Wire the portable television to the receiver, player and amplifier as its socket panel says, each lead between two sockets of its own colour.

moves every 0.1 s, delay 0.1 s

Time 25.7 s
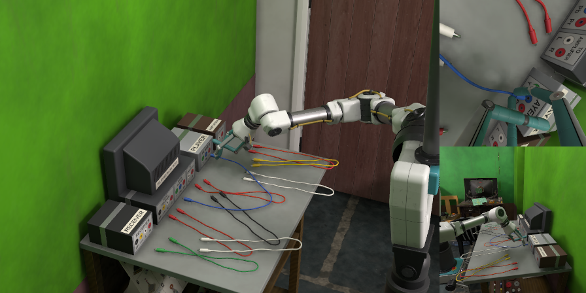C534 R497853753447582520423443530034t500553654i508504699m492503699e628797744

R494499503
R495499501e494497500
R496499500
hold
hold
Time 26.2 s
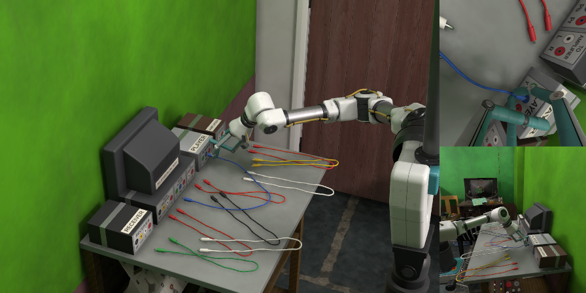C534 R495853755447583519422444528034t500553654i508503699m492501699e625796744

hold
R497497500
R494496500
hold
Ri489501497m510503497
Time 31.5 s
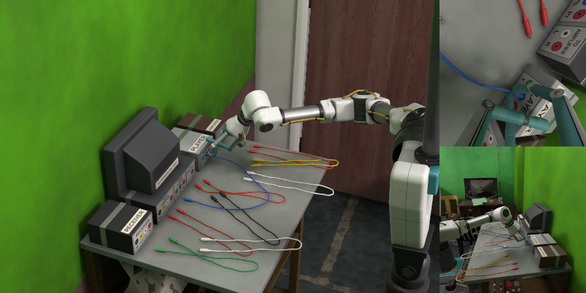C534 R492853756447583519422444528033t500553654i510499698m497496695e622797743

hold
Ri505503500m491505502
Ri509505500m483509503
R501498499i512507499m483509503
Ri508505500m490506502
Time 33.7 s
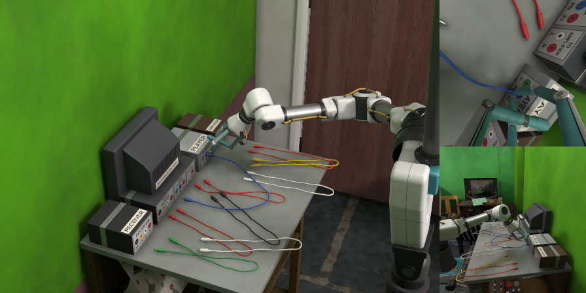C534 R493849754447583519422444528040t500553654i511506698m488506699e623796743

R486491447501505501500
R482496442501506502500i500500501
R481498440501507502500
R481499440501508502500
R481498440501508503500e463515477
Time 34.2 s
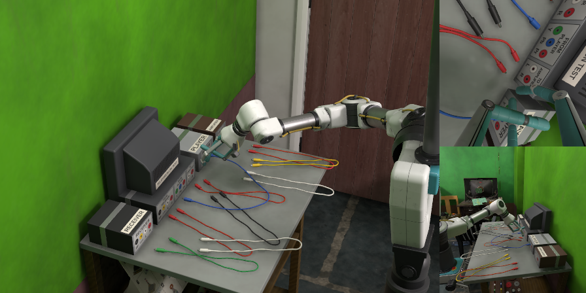C534 R486846732447581524426442534041t500553654i512506700m488506699e614799739

R481499441502507503500e463514475
R481501442502507502500e463513473
R483505446501506502500
R486508452
R490509464500502501500
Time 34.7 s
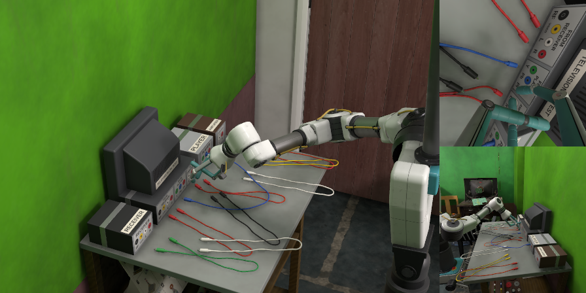C534 R478847708447579531432439540041t500553654i512506700m488506699e597806728

R494507475
R497504487
hold
R500500498
hold
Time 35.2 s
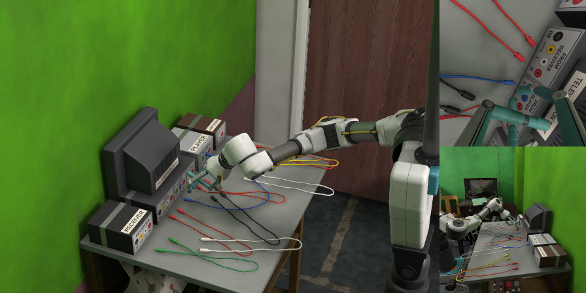C534 R476850700447579531432439541041t500553654i512506700m488506699e592809722

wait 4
R500499499
hold
hold
R500503499501498500500
R500507500501495500500
R501514502500491500500
R501518503500487500500
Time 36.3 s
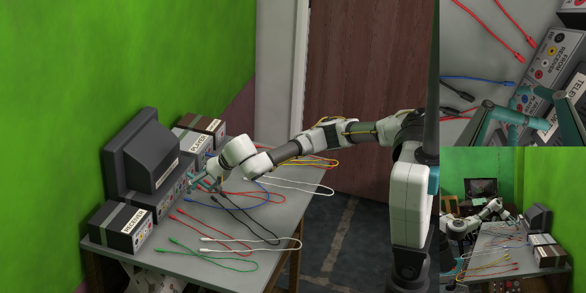C534 R475851700447579531431438539041t500553654i512506700m488506699e593809722

R501521503500489500500
R501521501500492500500e511503506
R500517500e506503503
R501513499e504503501
hold
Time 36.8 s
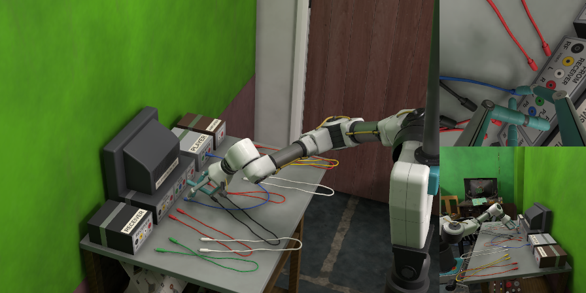C534 R475860701443579523427439529041t500553654i512506700m488506699e598811725

hold
R500500499
hold
hold
hold
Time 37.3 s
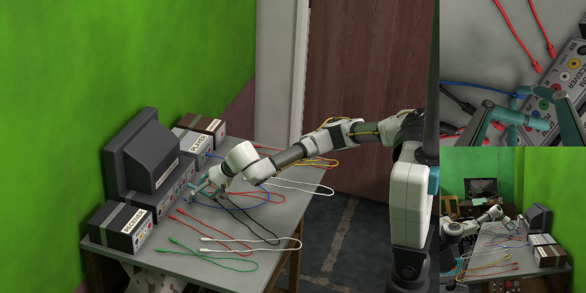C534 R475862701443579523427439529041t500553654i512506700m488506699e598812725

Ri493496498m507496498
hold
Ri493496499m507497499
Ri493497499m507497499
Ri492497499m508498499
Ri490497497m510498497
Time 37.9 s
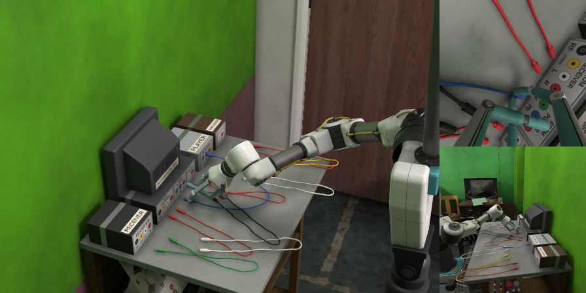C534 R475862701443579523427439529035t500553654i508504699m492504699e598811725

Ri489497496m512498496
Ri488498496m512499496
Rm513500496
hold
hold
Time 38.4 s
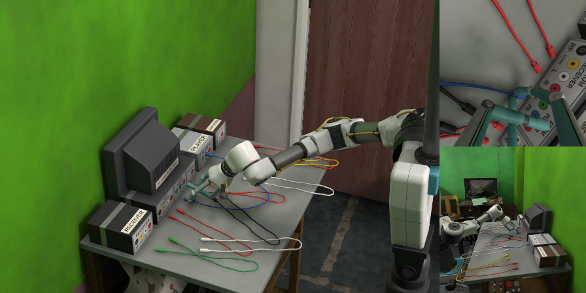C534 R475862701443579523427439529034t500553654i508504700m492504700e598811725

R501499499
hold
R500498499
R501496499
R504491498
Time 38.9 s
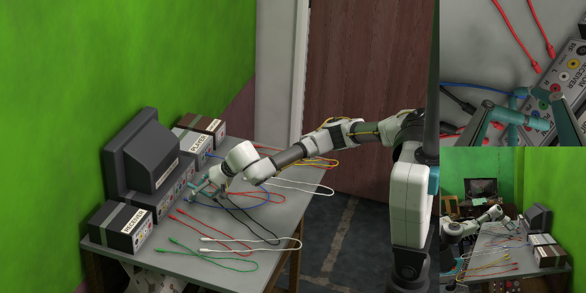C534 R475862701443579523427439529035t500553654i508504700m492504700e598811725

R507486497500501499500
R510478500499502497500
R510474505498503496500
R505478509499503496500
R500486510499502497500
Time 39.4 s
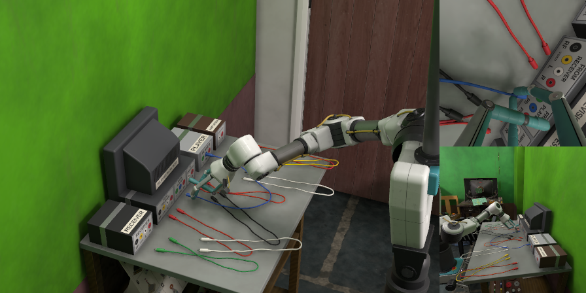C534 R478856702445581523426441531035t500553654i508503700m492505700e598809726

R497493507
hold
hold
hold
hold
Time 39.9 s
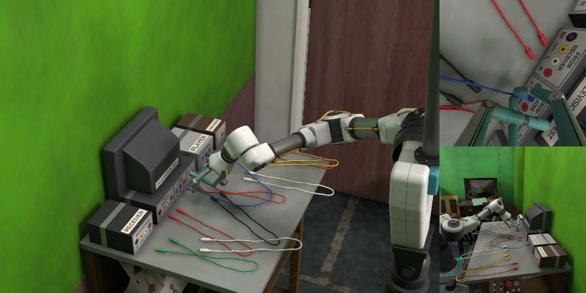C534 R478853705448582523425443533035t500553654i508503700m493505700e597807727

R497499500500501499500
R494499501500502499500
R491499502499503498500
R491499502499503498500
R492499502
R494499501500501499500
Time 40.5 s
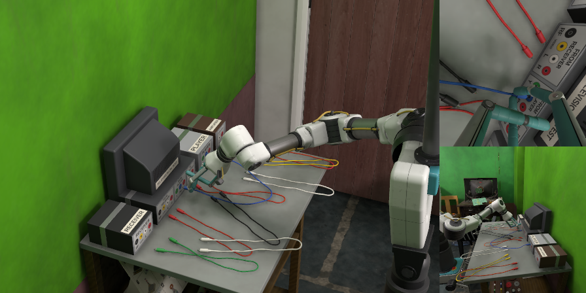C534 R476853706450583524425445536035t500553654i508503700m493505700e594806725

R496499502
R496499501
Re498496501
hold
hold
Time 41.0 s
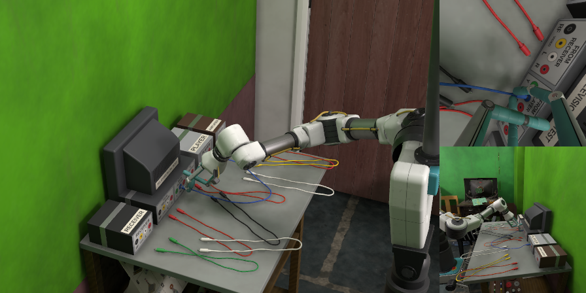C534 R474853707451584524424446537034t500553654i508502700m492504700e592806724

hold
R497498500
R495498501
R494498501
R496498500i489501497m512502497
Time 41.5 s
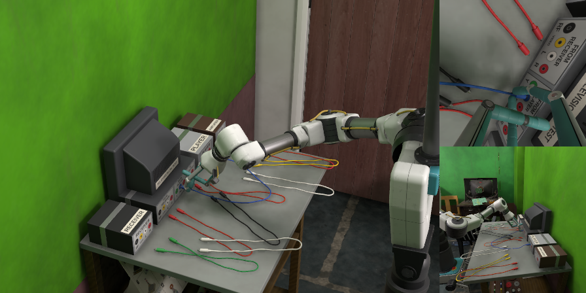C534 R473853707452584524424446537033t500553654i508501700m492503699e591805724

Ri489503497
Rm512504497
hold
hold
Ri489502495m513499495
Ri485504495m517499494
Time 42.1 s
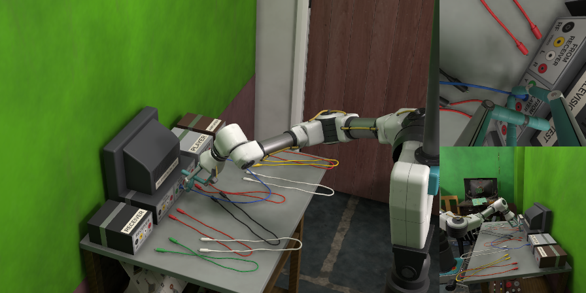C534 R472853707452584524424446537033t500553654i507500699m492501699e591805724

Ri482504494m520500493
Ri479502493m521502493
hold
Rm517501494
hold
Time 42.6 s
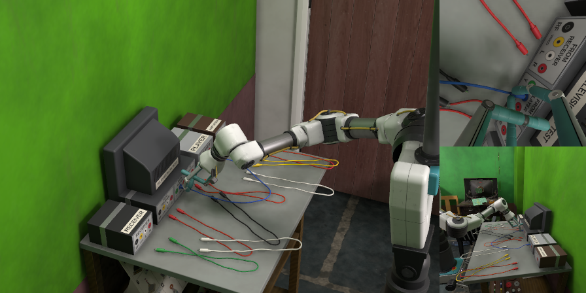C534 R472853707452584524424446537033t500553654i508500698m493501698e591805724

hold
hold
R495498502
R490497504
R486496506
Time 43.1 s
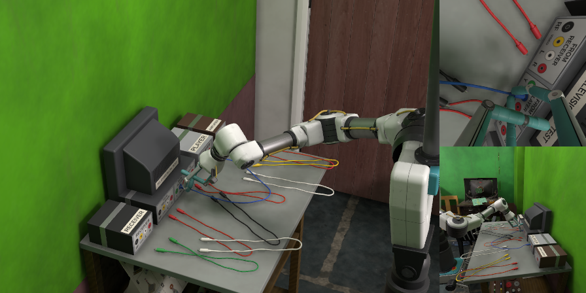C534 R472853707452584524424446537033t500553654i507499698m492500698e591805724

R484495507i481505495m518503495
R487496506i482507495m518505495
Ri484511497m516510497
R498499501
R505500498
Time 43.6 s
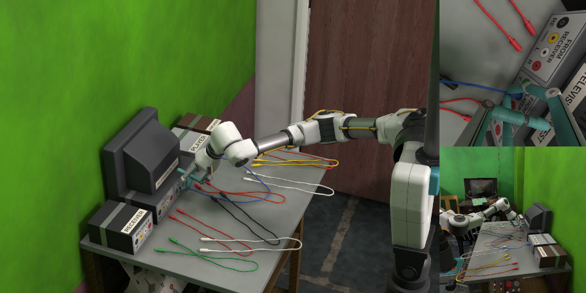C534 R469852708452585524424447537038t500553654i506491696m491492696e588803722

R508501497
R509501496
R506500497
hold
hold
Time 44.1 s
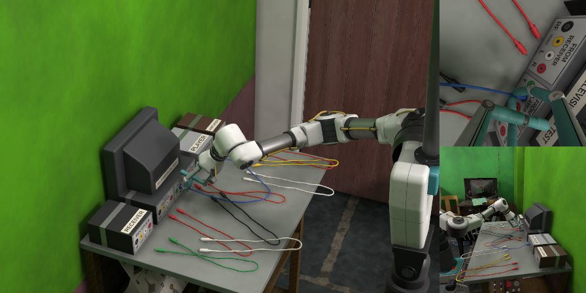C534 R471853707451584524424446537034t500553654i507503699m492504699e591805724

hold
Ri505503500m497501500
Ri508505500m496502500
Ri511506500m494503500
hold
Ri500500501m500501500
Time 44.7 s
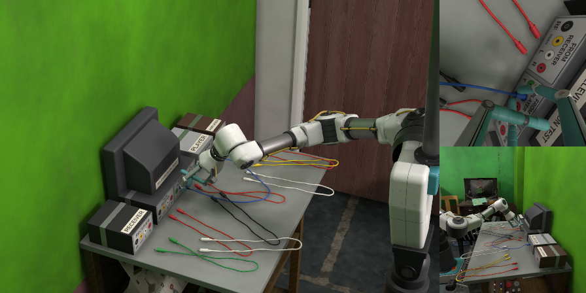C534 R471853707451584524425446537044t500553654i516508699m487506699e591805724

Ri495498501m502500501
hold
hold
Ri498500500
Ri499500500
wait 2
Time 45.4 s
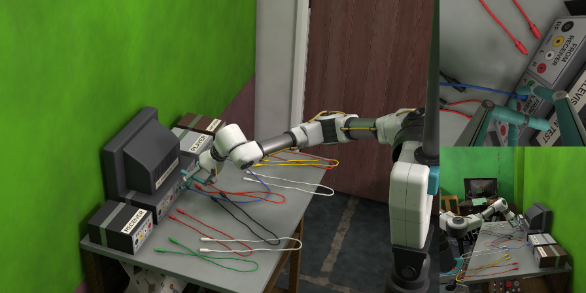C534 R472853707451584524424446537041t500553654i511507700m488507700e591805724

R503493498
R504486495
R505480484500501500500
R503479470500502501500e488495493
R499484454501504501500
R495490445502506502500
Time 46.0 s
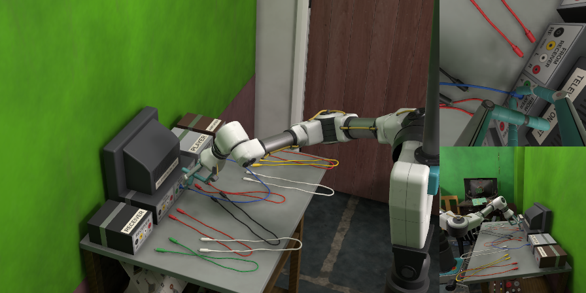C534 R473848703451584524425446538041t500553654i511507700m488507700e590804723

R493496439502507502500
R492498438502508503500e468508461
R492499437502509503500e468506458
R491499437502509503500
R491500437502509503500
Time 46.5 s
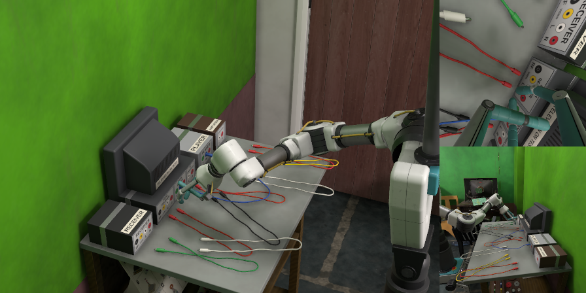C534 R470846682451582530430443543041t500553654i511507700m488507700e577807709

R492502438502508503500
R493506443501506502500e478504453
R495508450501505502500e483502459
R496509462
R498508474
